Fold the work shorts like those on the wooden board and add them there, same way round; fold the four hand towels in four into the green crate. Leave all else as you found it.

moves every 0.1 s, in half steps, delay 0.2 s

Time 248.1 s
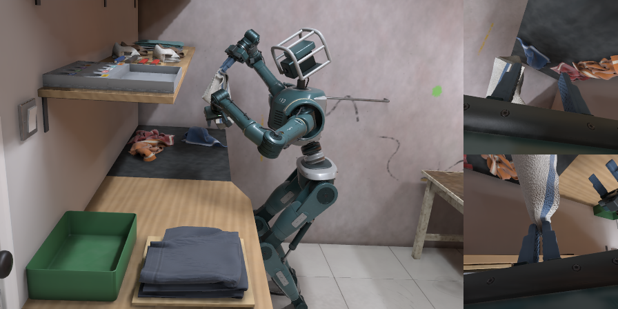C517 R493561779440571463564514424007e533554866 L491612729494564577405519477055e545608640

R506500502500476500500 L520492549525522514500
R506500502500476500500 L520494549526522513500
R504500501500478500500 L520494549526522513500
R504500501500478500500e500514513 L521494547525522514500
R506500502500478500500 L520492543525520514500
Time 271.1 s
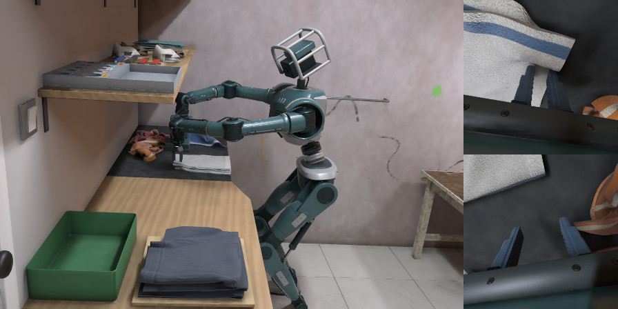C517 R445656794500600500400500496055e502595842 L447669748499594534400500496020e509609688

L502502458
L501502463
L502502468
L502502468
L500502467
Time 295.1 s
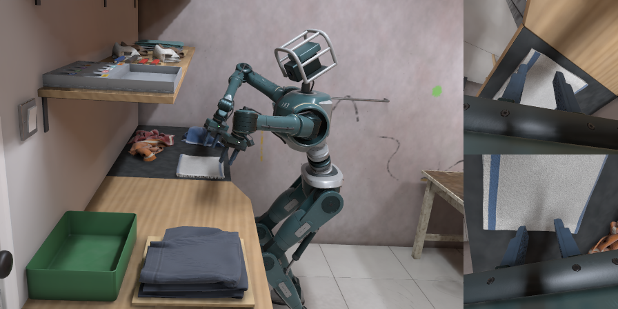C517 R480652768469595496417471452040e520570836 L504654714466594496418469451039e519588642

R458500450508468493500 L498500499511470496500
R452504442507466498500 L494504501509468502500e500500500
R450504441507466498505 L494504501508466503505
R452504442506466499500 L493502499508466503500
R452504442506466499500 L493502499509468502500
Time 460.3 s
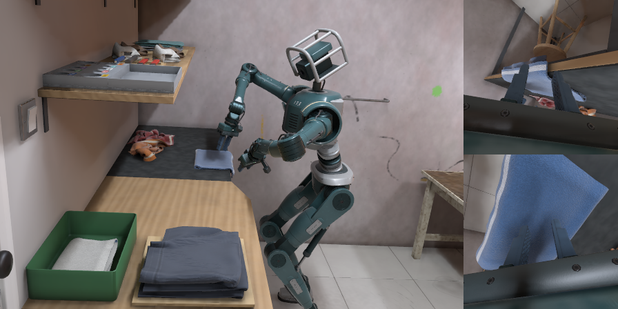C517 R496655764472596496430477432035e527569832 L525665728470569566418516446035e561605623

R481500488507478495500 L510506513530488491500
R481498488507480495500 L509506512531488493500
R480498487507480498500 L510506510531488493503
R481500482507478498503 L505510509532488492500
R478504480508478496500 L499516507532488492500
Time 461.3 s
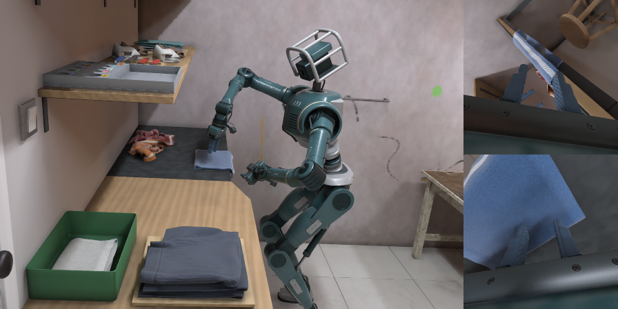C517 R485655755480598500463492407038e521574821 L527671734459528587438561451038e581630622

R477506477508478496503 L496518505532486492503
R477504477507478498500 L496518505532486492500
R476504479507478498500 L496518505531486489500
R477504477507478498500 L495518503531488489500
R477506477508478496500 L495518503532486492500
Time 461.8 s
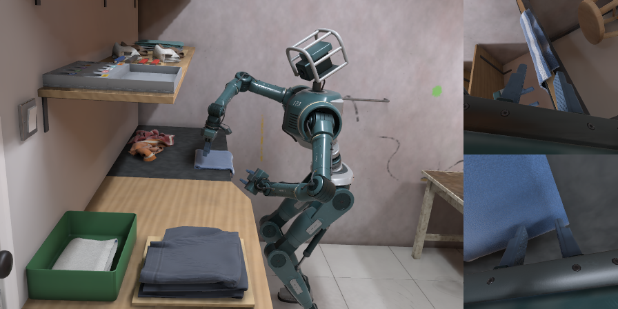C517 R479657749483599503484500401041e519578812 L526676735450506586449579465041e593645629

R474506477508478496500 L496518502532486492500
R478506480507478498500 L498518503529488492500
R487502487503486500500 L499512502518492494500
hold
hold
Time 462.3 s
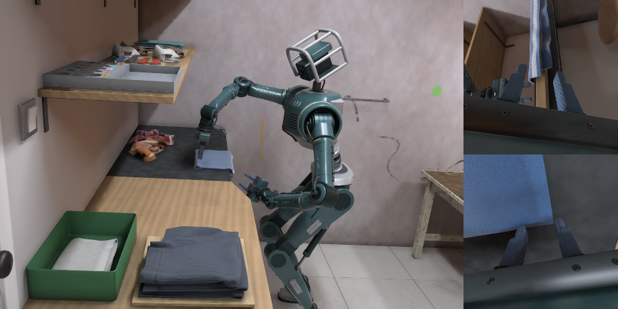C517 R473658743486599506505507400041e517583802 L525680735440487579459590484041e599655638

hold
L494498508491502508505
L486498515482502516510
L484498518477502520500
L485498516477502520504
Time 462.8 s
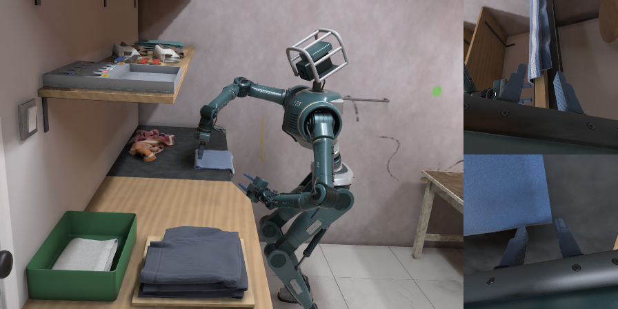C517 R473658743485599506505507400041e517583802 L524680736440487579456588481046e600656639

L485498516477502520500
L485498516477502520505
L485496516478500518500
L485498516478500518504
L485498516477502520500
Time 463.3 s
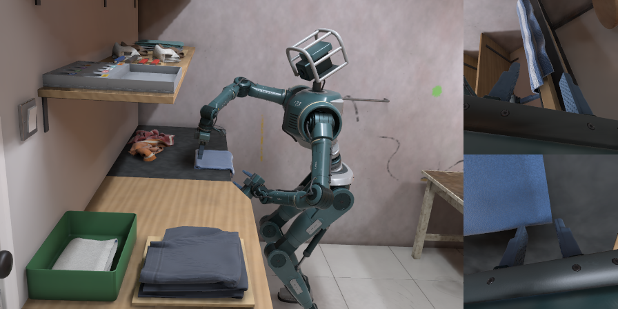C517 R473658743485599506505507400041e517583802 L520680741443494582440572464060e596657640

L485498516478502518500
L486498522487502510500
L482496526
L481498528
L481498528
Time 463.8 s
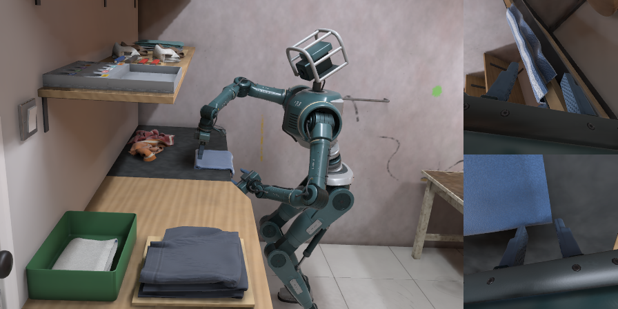C517 R473658743485599506505507400041e517583802 L516679746445500583431556454064e592659643

L482498526
L483496525
L489498517
hold
hold
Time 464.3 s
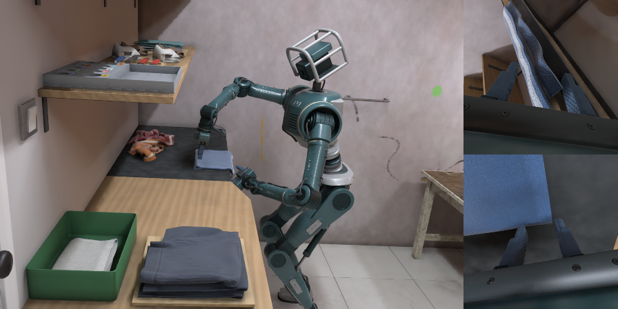C517 R473658743485599506505507400041e517583802 L511678754445500583431556454064e586662649

hold
R498510499510500497500 L504498498503500500497
R498518499518502494500 L508498496505502497500
R498522496521502493500 L509498495507502498500
R498522499519500495500 L510496497507502498491
R500522500512500497500 L515498497511504493500
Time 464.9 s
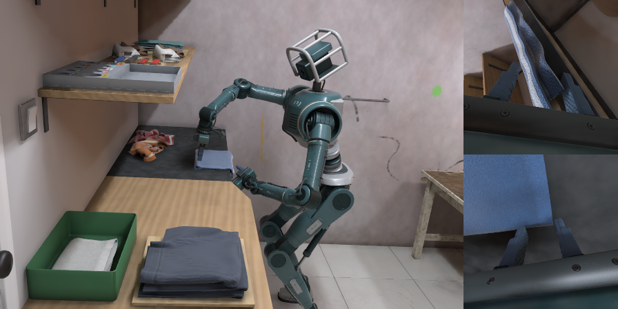C517 R472660743488598512505513401041e517585797 L511678753445499584431557456061e586662649

R500522500 L519496495514506488490
R500522500 L516492492518506484500
R500520500 L511486493522506479494
R500516500 L505484494522504479500
R500510500 L499482494520504480495
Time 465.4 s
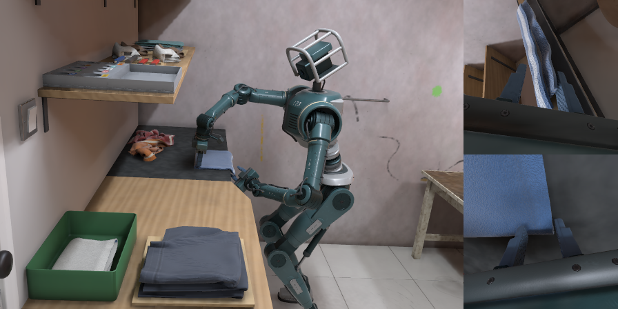C517 R472666742491597522505522403041e518590790 L515677752448494585435568465042e587661646

R500508500 L498482496520504480500
R500508500 L497486498518502484500
R500506500 L497490498510502490500
hold
L500500500
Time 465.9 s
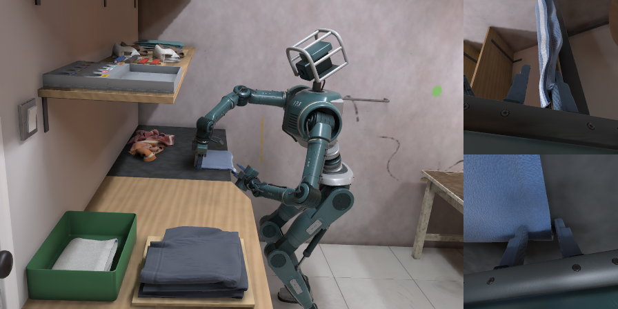C517 R472669742491597522505522403041e518592789 L516672751449487585449584482032e585659644

hold
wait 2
R500506500
R500510500 L500500500500500500496
R500510500
R500508500502500501495 L498502499501500498496
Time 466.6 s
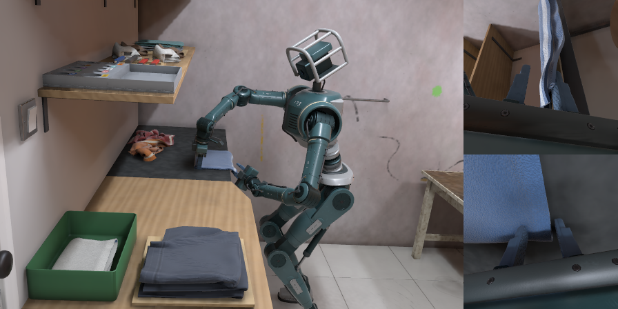C517 R472670742491597522505522403041e518592789 L515672751450486585450585484032e584658644

R500508503504500501500 L497504498
R498508509507500501492 L498504499500500500496
R497508513508500499500 L497504500
R499506514508500499490 L497504500500500500496
R498506516507500501490
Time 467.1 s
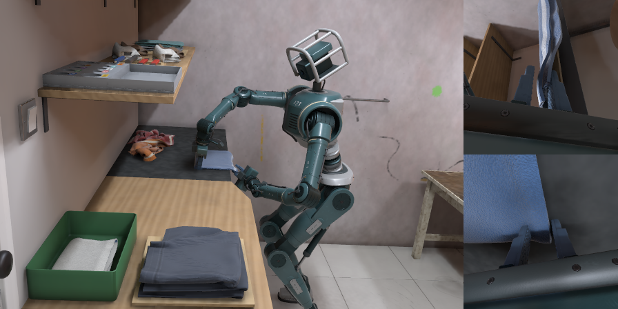C517 R472670742490597523505524403030e518593788 L515672750449486585450585484020e584658644

R499502514504500501493 L497502500500500500497
R499502514 L497502500
R499502512 L498502499
hold
L500502500
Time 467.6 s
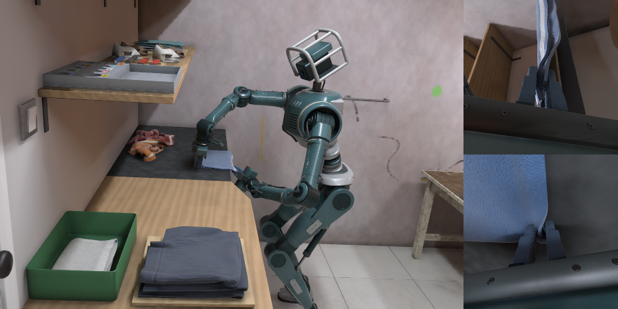C517 R472671745490596527505527404015e518593788 L515673750449486585450585484013e583658644

R499500502500500500493 L500502500500500500493
R499500502500500500493 L500500500500500500493
R500502503500500500495
hold
hold
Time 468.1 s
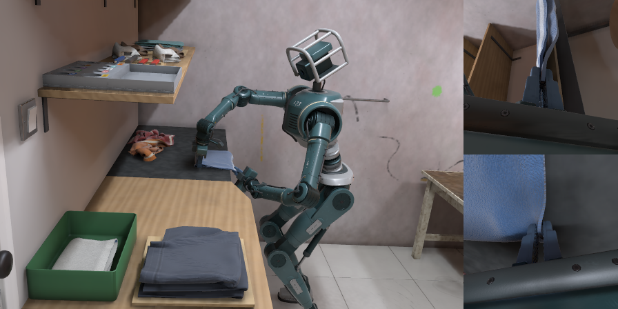C517 R472670745490596527505527404008e518592789 L515673750449486585450585484006e583658644

hold
hold
hold
R499508502
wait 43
R500498503497502500500 L501492498491498498500
R502488501497504500500 L504484498482498496500
R503482500496504499490 L504480498480498497500
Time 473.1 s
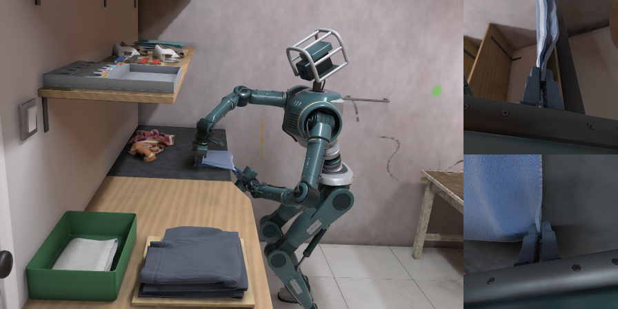C517 R472670745490596527505528404006e518592789 L515673750449486585450585484006e583658644

R502480497494504501500 L502482497480498497500
R501478498494504501500e499480507 L504482495480498497490
R501476498494504501500 L504480495478498496500
R500472500494506501500 L502474497472498493500
R500472503493508502500 L501470496467496494500e488492496
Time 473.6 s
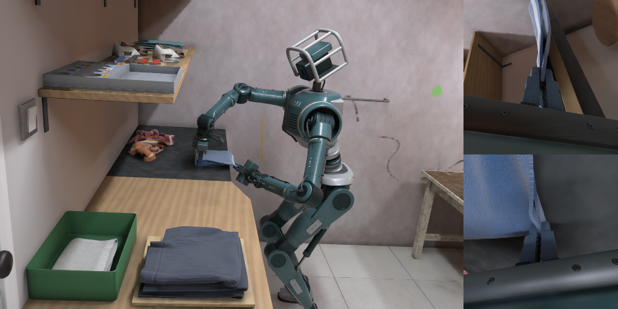C517 R473665745491597523501524403004e517588792 L515668750448503585453582468005e586656641

R500470503493508502500 L499466494464496494500e474492497
R499470502492508501500 L499466494462496493500
R499470502492508501500 L501468493462496490500
R500470503492508501500 L502468491462496490500
R502470501492508501500 L500466490462496493500
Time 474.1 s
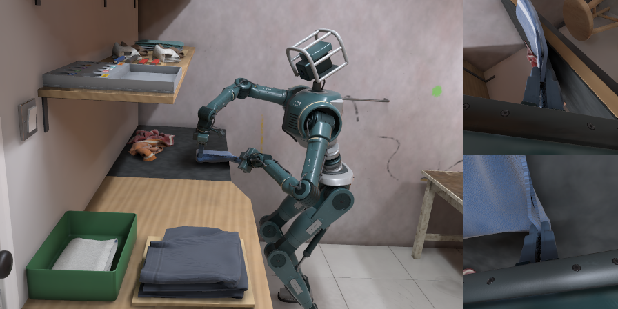C517 R473657746491598518495517402004e518583796 L516660748446531578459571443005e581654640

R498468503493508502500 L497464488462496493500
R499468504494508501500 L498462486461496492500
R499466504493508499500 L498462486461496492500
R499466504492508501500 L498462486462496493500
R501466506492508501500 L498462483463496492500
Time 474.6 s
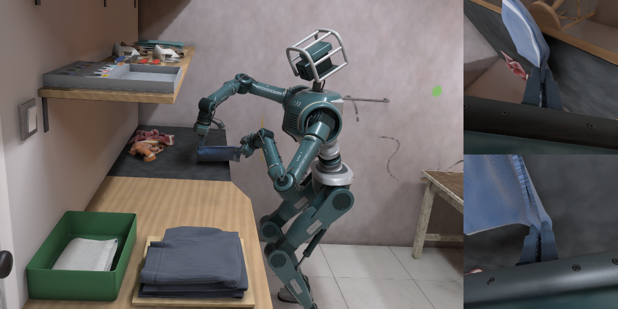C517 R473649746491599511487510401004e518578802 L516650745447560560466550420005e562650647

R499464504492508501500 L496462482463496492500e417442547
R499464504493508502500 L495464483465496493500e424426539
R499466504494508501500 L497464485465496493500e430418534
R500464503493508499500 L498462483465496493500e440414532
R499464504493508499500 L496462482465496493500e449412529
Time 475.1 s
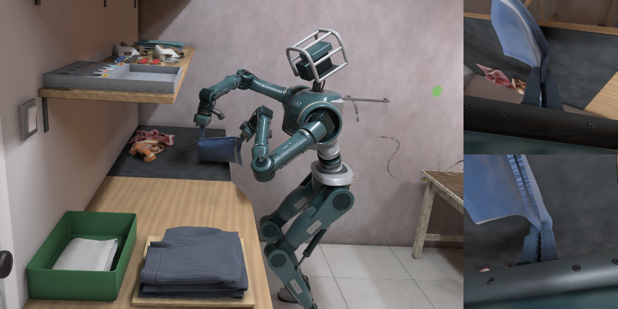C517 R473639748490599504480502402004e520574807 L515640741450580535471522407005e539636659

R498466503493506502500 L498464483469496494500e462420526
R499480502496504502500 L499476489481498495500e479454517
R500494500 Le493484505
L498500499497500500500
hold
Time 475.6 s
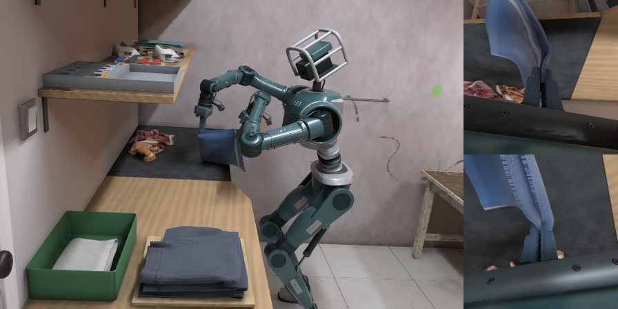C517 R473630749489599500474497403003e521570810 L515630737454588510474497403005e528616666

hold
hold
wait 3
R507480508498514503500 L499480489498514503500e503474474
R513462515494528508500 L494460478493528505500e506450454
R515452520493534509500 L493452474492532507500e512440443
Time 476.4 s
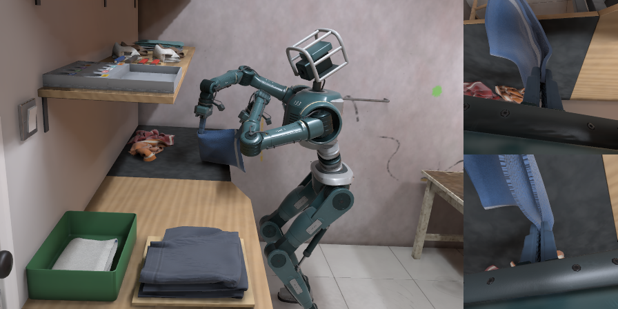C517 R473630749489599500474497403003e521570810 L515630737454589509474497404005e527616666

R515454520494534508500 L493454474492532507500e518442445
R515454520494534508500 L493454474493534505500e524446447
R515456520494534508500 L494454475492534507500e525450451
R519456518493530509500 L493456479490532510500e525450459
R522460514492528514500e532464527 L492460484490528513500e523454467
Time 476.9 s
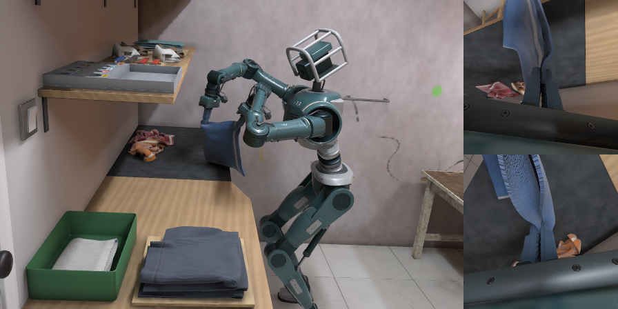C517 R477619753481598498448488415003e526561818 L513619730453587517448489415005e531601652

R525460514490528515500 L491460485490526515500e521466473
R525460514489528514500 L493460487490528515500
R525462514489526514500 L491460488490528515500
R523460516490528515500 L490460487490528515500
R525458514490528515500 L493460487489528517500
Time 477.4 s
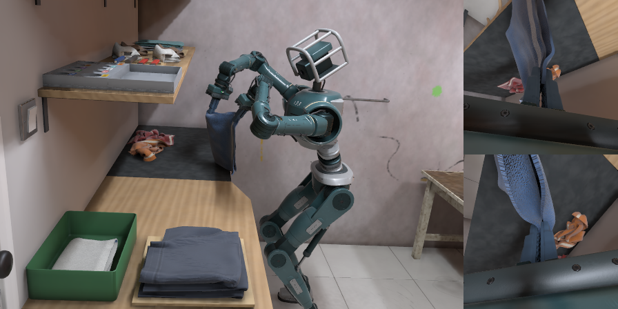C517 R483608757468595497429474434003e534552826 L511607726449583523429474434005e537591644

R526460513489526514500 L493460487488526516500
R527458511486526515500 L490460490486524515500
R527456508485526516500 L488460493485524516500
R528456507484524518500e542474515 L488460496482524519500
R529456505482524516500e543474516 L488460496482524519500
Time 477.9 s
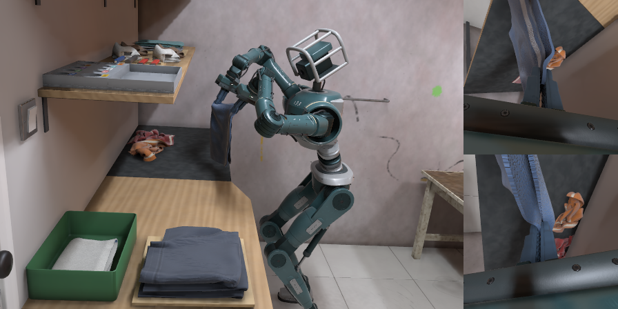C517 R490596761454589497420457457003e544545832 L508597722444578528420458457005e541588640

R528454507483524515500 L488460496484524518500
R528454507485524516500 L487458495484524518500
R528456507484524518500 L488460493482524516500
R528458507485522516500 L489462494484522518500
R516474505490514510500e515496507 L494476498489514511500
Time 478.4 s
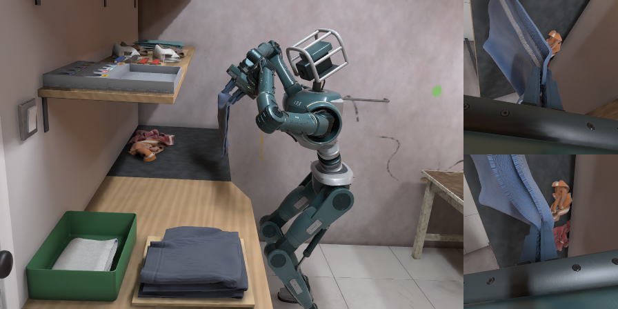C517 R498584763440580496422440483003e555538836 L505585721438572530422440483005e542584640

R504492501
hold
hold
L500500500
hold
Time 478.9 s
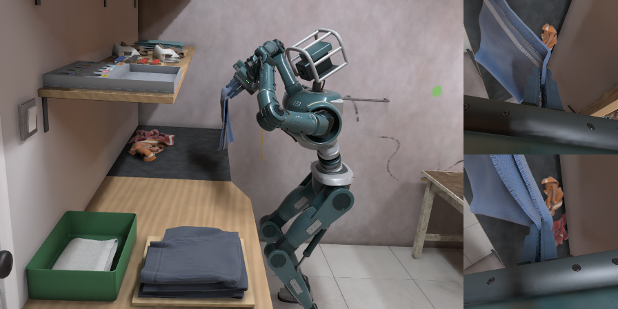C517 R501578764433574497426433496003e559537838 L504580720435570531426433496005e542582640

hold
hold
hold
hold
hold
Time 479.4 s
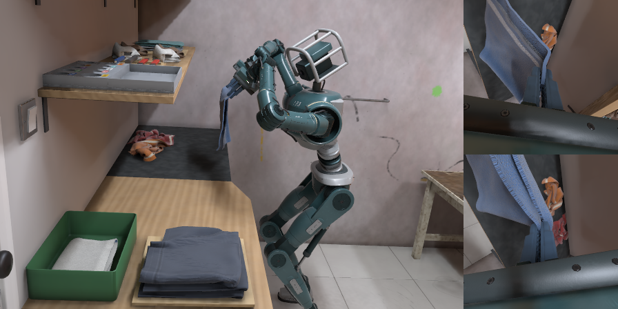C517 R501578764433574497426433496003e558537838 L504580720435570531426433496005e542582640

hold
hold
hold
hold
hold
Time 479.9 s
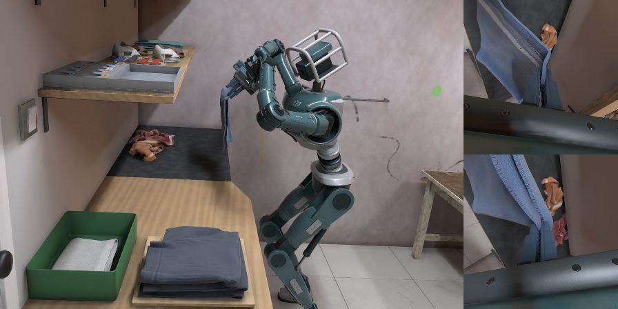C517 R501578764433574497426433496003e558537838 L504580720435570531426433496005e542582640

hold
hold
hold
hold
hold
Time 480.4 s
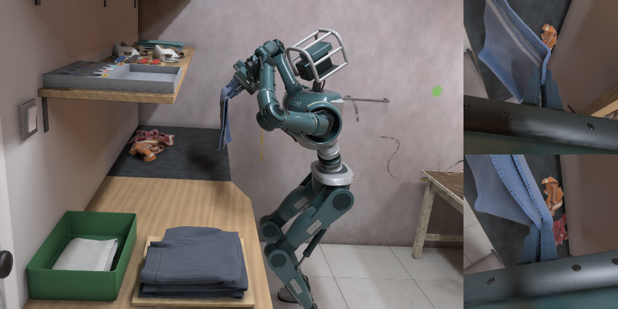C517 R501578764433574497426433496003e558537838 L504580720435570531426433496005e542582640

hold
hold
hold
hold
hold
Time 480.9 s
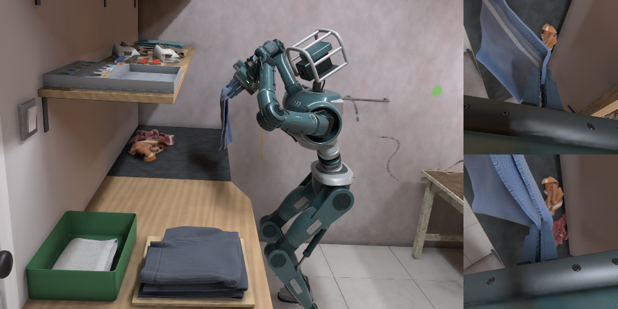C517 R501578764433574497426433496003e558537838 L504580720435570531426433496005e542582640

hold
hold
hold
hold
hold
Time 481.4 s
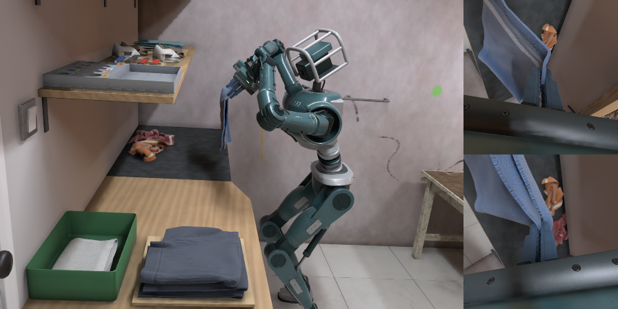C517 R501578764433574497426433496003e558537838 L504580720435570531426433496005e542582640

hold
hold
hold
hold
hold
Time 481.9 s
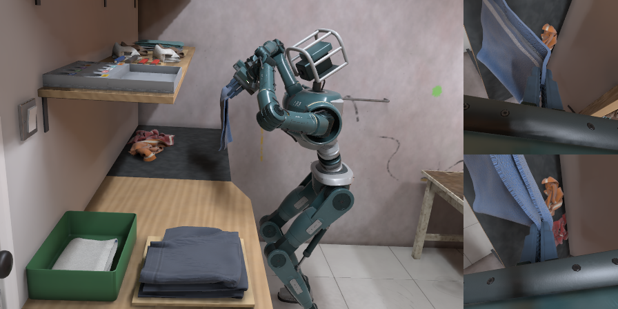C517 R501578764433574497426433496003e558537838 L504580720435570531426433496005e542582640

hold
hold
B500501500
B500503500
R500498500 B501505500
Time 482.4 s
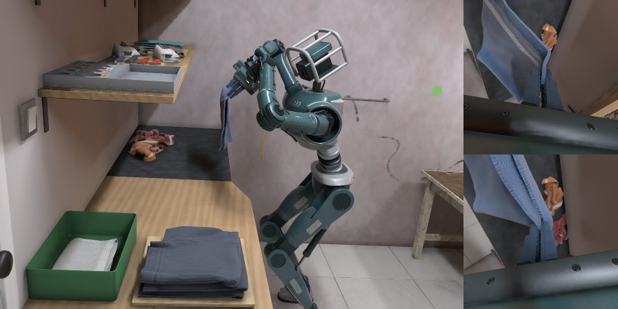C517 R501578764433574497426433496003e558537838 L504580720435570531426433496005e542582640

B501507500
B501509500
B502510500
B502512500
B502513500
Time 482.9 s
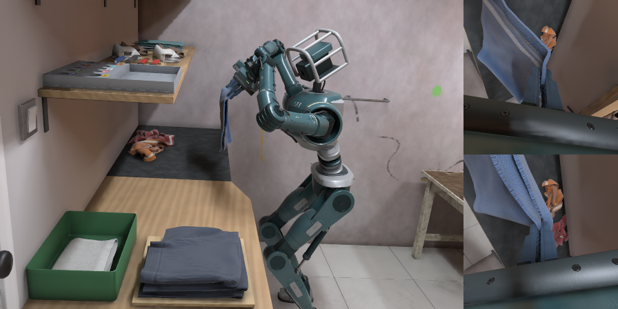C517 R501578760433574497426433496003e558537835 L503580717435570531426433496005e542582637

B502515500
B503517500
B503518500
B503519500
B503521500
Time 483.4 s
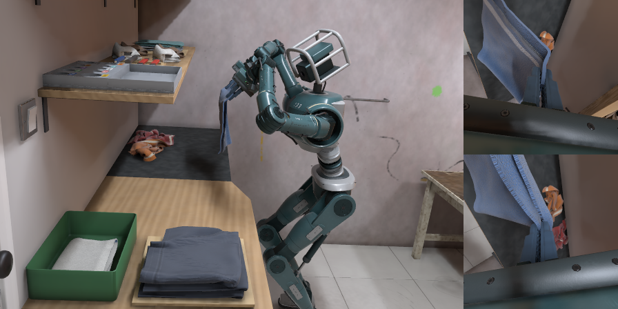C517 R500578752433574497426433496003e557537827 L502580709435570531426433496005e541582629

B503523500
B503524500
B504525500
B504526500
B504528500
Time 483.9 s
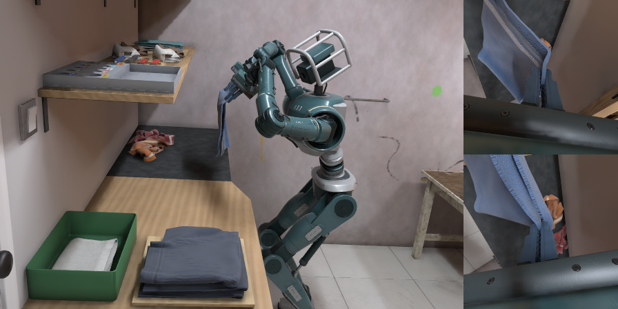C517 R499578740433574497426433496003e556537815 L501580696435570531426433496005e540582617

B505529500
B505530500
B505531500
B505532500
B505534500
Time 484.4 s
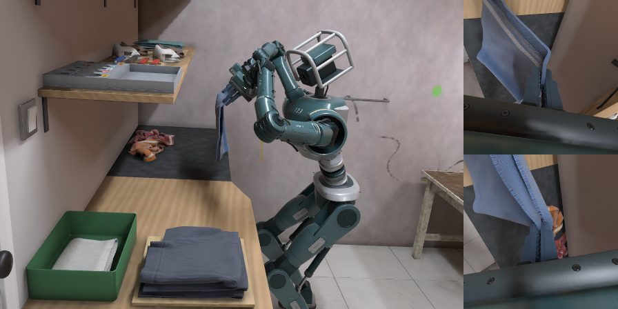C517 R497578724433574497426433496003e555537800 L499580681435570531426433496005e538582602

B505535500
B505535500
B505536500
B506537500
B506537500
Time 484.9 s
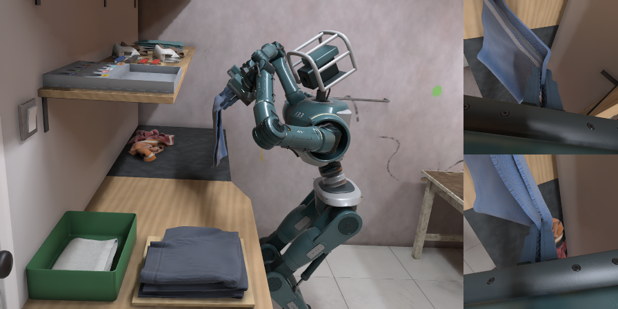C517 R495578705433574497426433496003e553537781 L498580662435570531426433496005e536582583

B506538500
B506539500
B506539500
B506539500
B506540500
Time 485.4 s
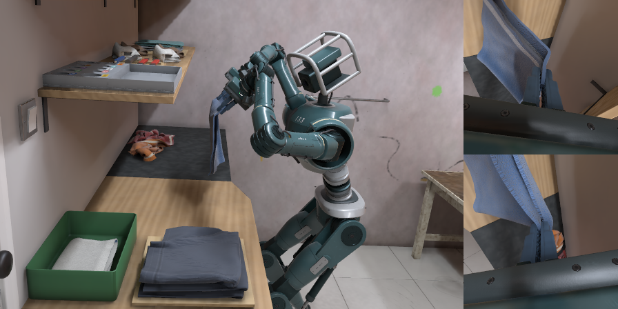C517 R493578684433574497426433496003e550537760 L495580641435570531426433496005e534582562

R500500500 B506540500
B506541500
B506541500
B506541500
B506540500
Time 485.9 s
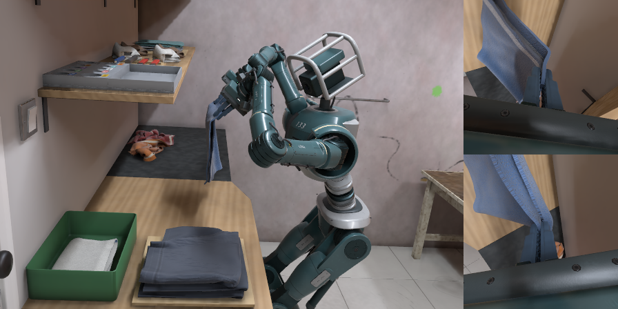C517 R491578662433574497426433496003e548537738 L493580618435570531426433496005e531582540

B506540500
B506541500
B506541500
B506540500
B506540500
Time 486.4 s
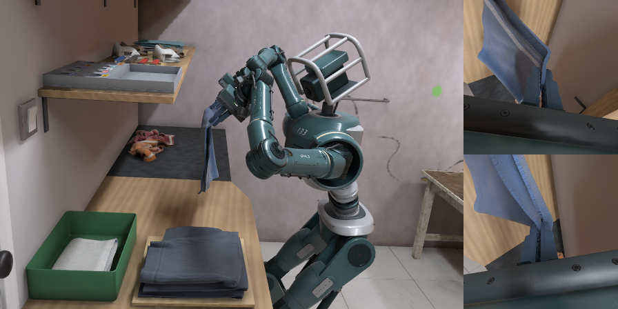C517 R489578639433574497426433496003e546537715 L491580596435570531426433496005e529582518

B506539500
B506539500
B506538500
B506538500
B506537500
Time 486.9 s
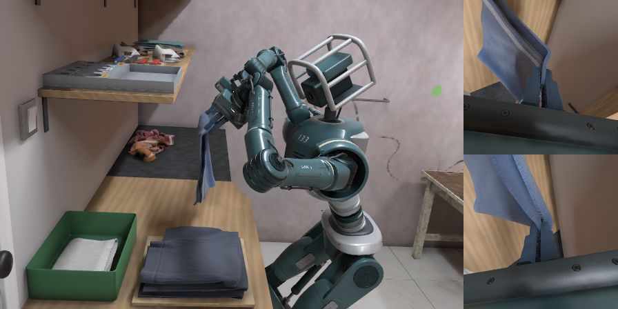C517 R486578617433574497426433496003e543537693 L488580574435570531426433496005e527582496

B506536500
B505536500
B505535500
B505534500
B505533500
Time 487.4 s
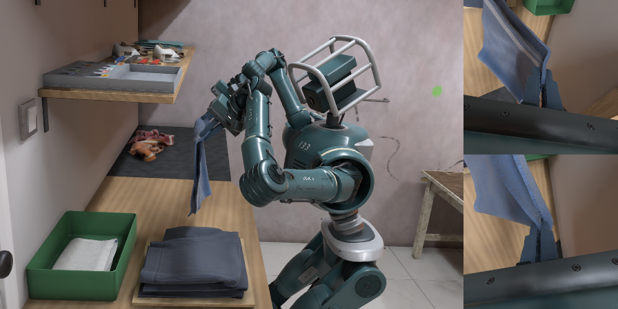C517 R484578597433574497426433496003e541537673 L486580554435570531426433496005e525582475

B505532500
B505530500
B504529500
B504528500
B504527500
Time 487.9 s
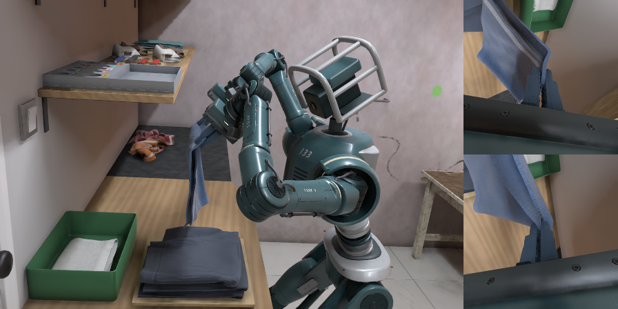C517 R482578579433574497426433496003e539537655 L484580536435570531426433496005e523582457

B504526500
B504525500
B504523500
B503522500
B503520500
